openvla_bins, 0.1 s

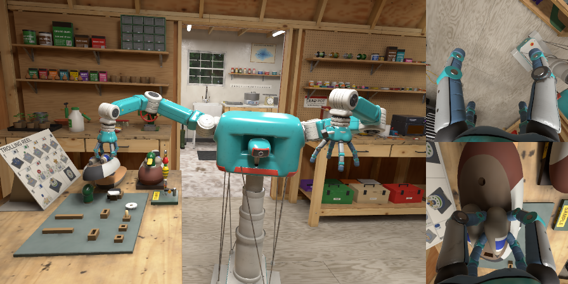R -495 68 1286, -16 95 25, 75 29 -60, 44, tips 0 -29 121, 28 0 121, 0 29 121, -30 0 122. L 419 68 958, -4 97 22, -99 -7 12, 126, tips 0 73 123, 73 0 123, 0 -73 123, -73 0 123. Base. Camera 569, 4 -97 -23

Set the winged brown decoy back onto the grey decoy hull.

128 128 128 128 128 128 60 128 128 128 128 128 128 128 128 128 128 128 128 128 128 128 128 128 128 255 128 128 128 128 128 128 128 128 128 128 128 128 110 128 128
